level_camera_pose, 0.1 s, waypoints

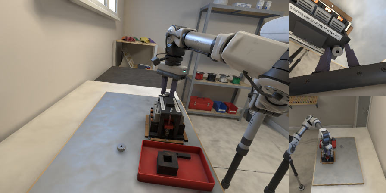R 118 212 582, 0 100 0, -69 0 72, 33. Base. Camera 364, 4 38 93, 99 -10 0
R530553395500600500431500572033 B500500500

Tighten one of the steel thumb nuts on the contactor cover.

R530553396500600500401500516011
